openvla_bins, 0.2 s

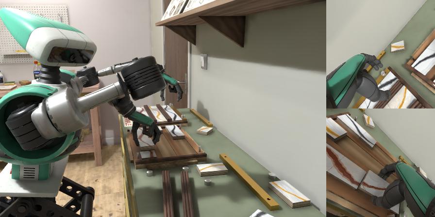R -70 133 1047, 5 98 19, 98 -9 20, 51, tips 15 15 124, 23 80 125, 6 80 125, -10 43 56, -22 42 51. L 40 -51 1364, 1 97 25, -100 -2 9, 64, tips 15 -7 124, 24 -87 125, 7 -87 125, -10 -41 66, -22 -39 60. Base. Camera 463, -2 -97 -25

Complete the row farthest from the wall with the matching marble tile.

127 130 130 131 128 126 94 128 128 128 128 128 128 128 128 128 128 128 128 128 128 128 128 128 128 128 128 128 172 128 128 128 128 128 128 128 128 128 128 128 128 128 128 128 128 128 128
